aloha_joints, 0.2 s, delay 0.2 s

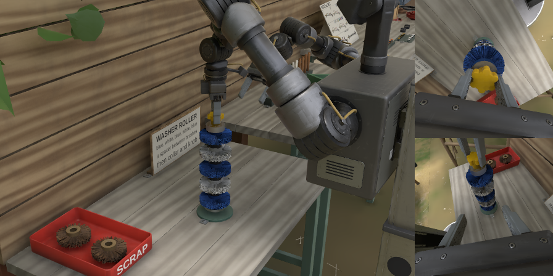R joints 81 46 -55 124 -67 16 -90, 460 -111 349, 7 76 -65, 100 -8 0, 70. L joints 139 5 -129 107 -44 38 -129, 476 78 337, 0 0 -100, -64 77 0, 44. Torso joints 701. Camera -326 1299 914, 51 -76 -41, -83 -56 0
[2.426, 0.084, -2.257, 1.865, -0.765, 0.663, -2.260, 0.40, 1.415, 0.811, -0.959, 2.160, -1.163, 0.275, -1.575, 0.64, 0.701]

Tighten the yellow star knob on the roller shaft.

[2.447, 0.070, -2.288, 1.866, -0.723, 0.675, -2.568, 0.31, 1.414, 0.812, -0.959, 2.162, -1.162, 0.275, -1.574, 0.64, 0.701]
